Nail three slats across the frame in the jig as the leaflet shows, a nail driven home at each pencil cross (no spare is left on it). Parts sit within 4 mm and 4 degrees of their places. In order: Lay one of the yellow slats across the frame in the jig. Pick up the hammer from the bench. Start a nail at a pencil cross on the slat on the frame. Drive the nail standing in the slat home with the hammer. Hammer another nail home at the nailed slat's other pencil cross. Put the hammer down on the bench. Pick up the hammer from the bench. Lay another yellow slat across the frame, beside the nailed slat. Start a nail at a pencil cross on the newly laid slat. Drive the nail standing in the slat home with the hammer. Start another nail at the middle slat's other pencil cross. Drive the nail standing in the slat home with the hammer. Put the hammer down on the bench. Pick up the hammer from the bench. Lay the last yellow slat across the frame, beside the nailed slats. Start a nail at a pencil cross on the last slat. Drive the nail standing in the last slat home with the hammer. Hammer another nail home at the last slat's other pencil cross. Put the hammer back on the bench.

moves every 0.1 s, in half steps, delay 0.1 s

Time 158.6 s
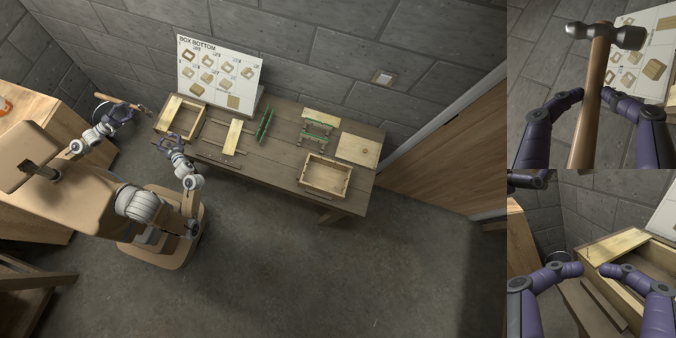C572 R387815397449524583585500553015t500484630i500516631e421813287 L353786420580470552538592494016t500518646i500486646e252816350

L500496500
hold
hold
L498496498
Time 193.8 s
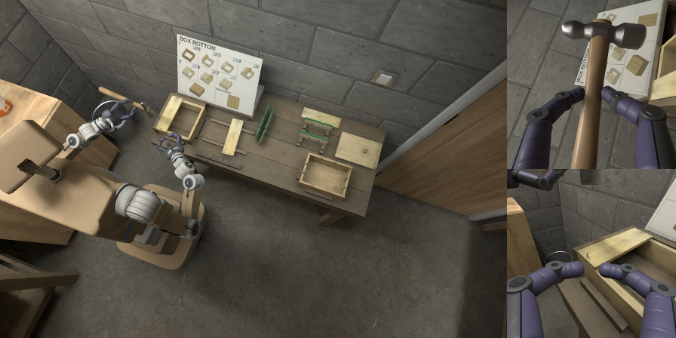C572 R387815397449524583585500553015t500484630i500516631e421813287 L355788424584486553527595484016t500518646i500486646e255816353

hold
hold
hold
R522494511492514498500 L487500511501496504500
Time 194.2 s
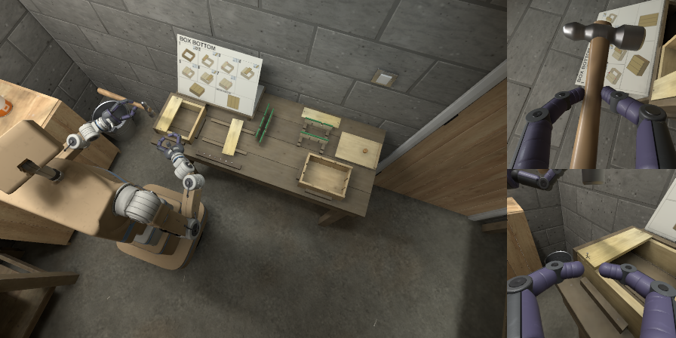C572 R387815397449524583585500553015t500484630i500516631e421813287 L355788424583485553527595484016t500518646i500486646e255816353

R546490525486528497500 L476504523504490509500
R554488531484534496500 L472504531506488512500
R554490531484534498500 L472504531506488512500
R554490531484534498500 L471504530506490512500
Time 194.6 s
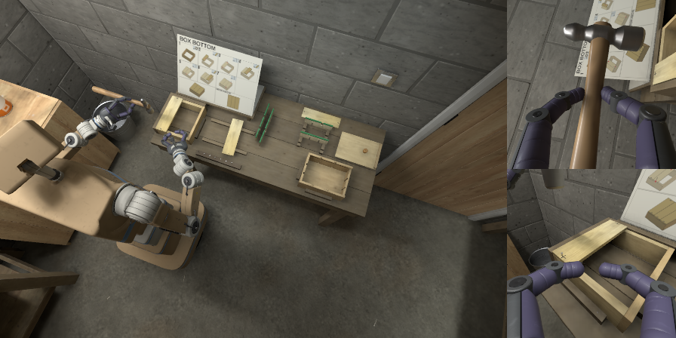C572 R397814403466533588594503535015t500484630i500516631e421814290 L351789429581490558521597489016t500518646i500486646e253815354

R554490531482534496500 L473504529506490512500
R554488531482534496500 L472504531505488513500
R554488531484532496500 L473504529506488512500
R554488531484534496500 L473504529506488512500
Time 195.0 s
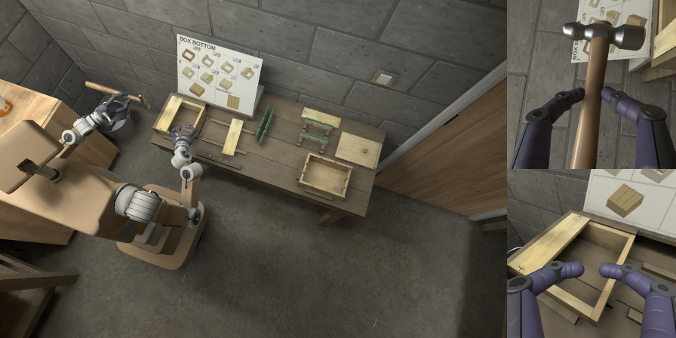C572 R410812410489545589599504510015t500484630i500516631e422814299 L345791436577495564511599494015t500518646i500486646e251815356

R553490530482534496500 L473504529506490512500
R553488530482534496500 L473504529506490512500
R549488528484530496500 L475504527506490510500
R531492515490518498500 L484500515503494507500
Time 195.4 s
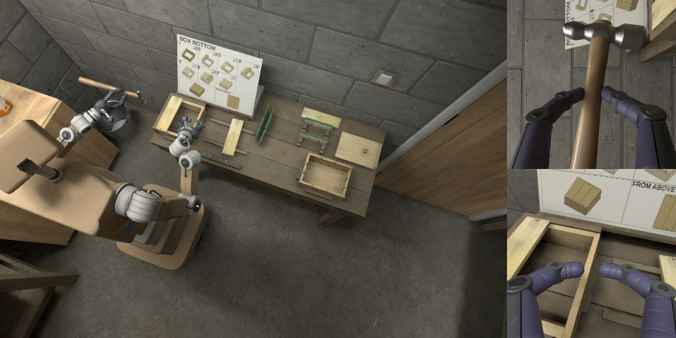C572 R422811418511555582599501485015t500484630i500516631e422812313 L339793443572499570502600499016t500518646i500486646e249814358

L495496503502498502500
hold
hold
R500496498
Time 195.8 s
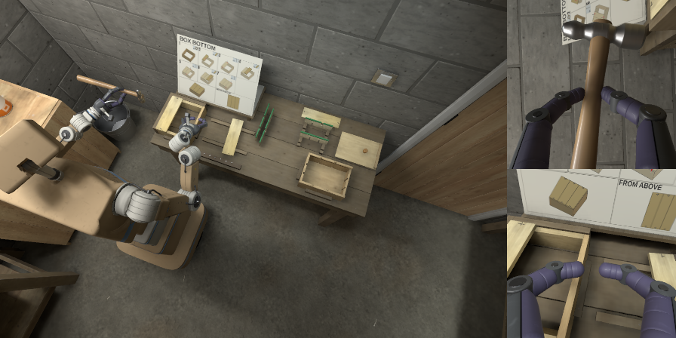C572 R425811419516558580598500480015t500484630i500516631e422811317 L337794445570500571500600500015t500518646i500486646e249813359

R500486500e476498497 L498486498e502490502
R500470500e448490494 L498468498e504474501
R499454496e441476497 L498452498e506462501
R501444496e446466502 L499444496e505458503
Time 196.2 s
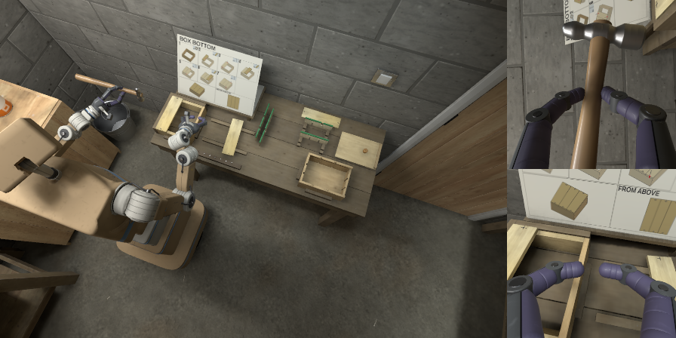C572 R425807419516558580598500480015t500484630i500516631e415810317 L337789445570500571500600500016t500518646i500486646e249811359

R501446496e461462501 L501446496e505458503
R500448498e473460500 L500450498e505458503
R503460497e485460494 L500460498e504460499
R503476497e483468492 L500474498e503466495
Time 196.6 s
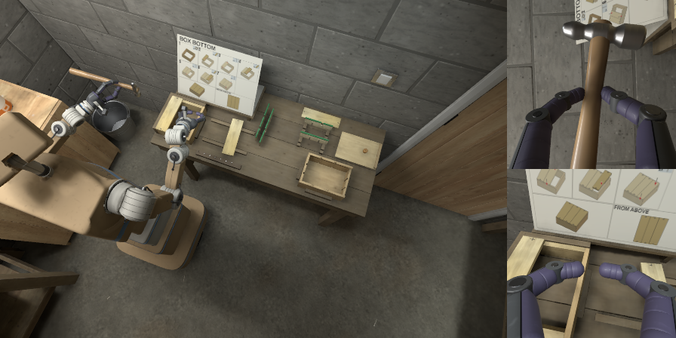C572 R425796419516558580598501481015t500484630i500516631e404802318 L337779445570500571500600500016t500518646i500486646e249802359

Re489486495
Re498498500
Re504502501
Re504502501
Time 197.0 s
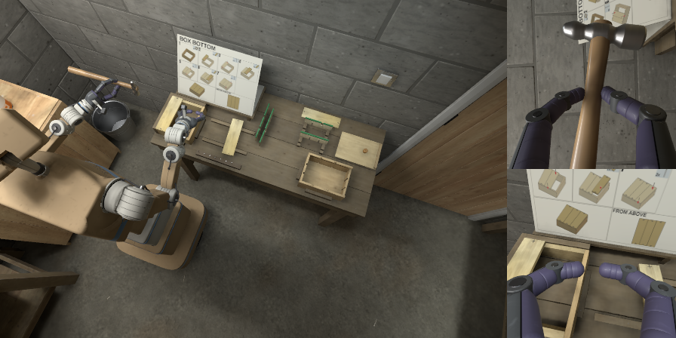C572 R425795419516558580598500480015t500484630i500516631e400798317 L337777445570500571500600500016t500518646i500486646e250797358

Re504500501
Re502500502
Re502500502
Re500500502 B500499500
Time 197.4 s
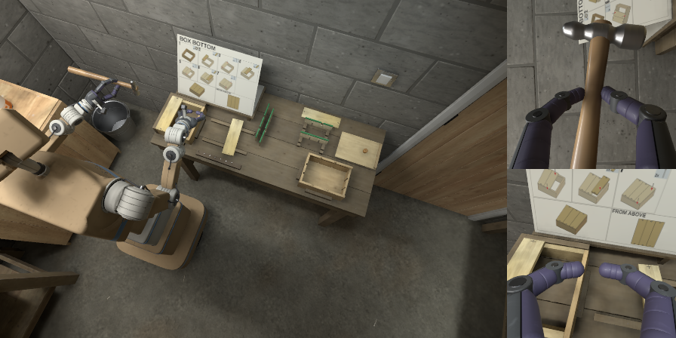C572 R425795419516558580598500480015t500484630i500516631e401798317 L337777445570500571500600500015t500518646i500486646e250797358

Re500500502 B500496500
Re500500502 B499491500
Re502500502 B499486500
Re502500502 B499481500
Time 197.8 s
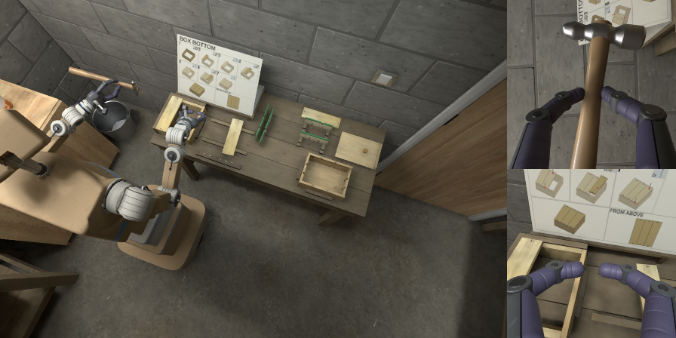C572 R427794418516558580598500480015t500484630i500516631e402798316 L339777444570500571500600500015t500518646i500486646e251798357

Re502500500 B498476500
Re502498500 B498471500
Re502500500 B498467500
Re502500502 B497463500
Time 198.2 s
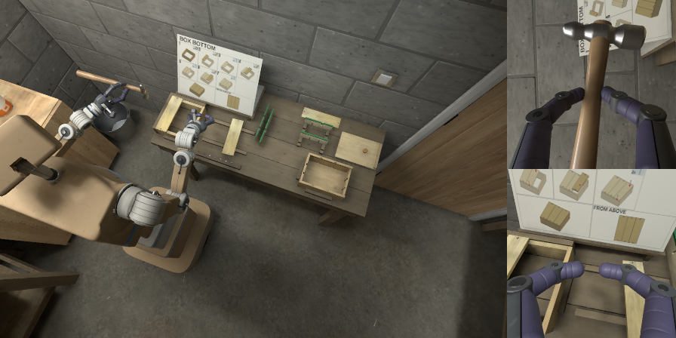C572 R438794414516558580598500480015t500484630i500516631e412798312 L350777439570500571500600500015t500518646i500486646e261797353

Re502500502 B497459500
Re502500502 B497455500
Re502500500 B497451500
Re502500500 B496447499
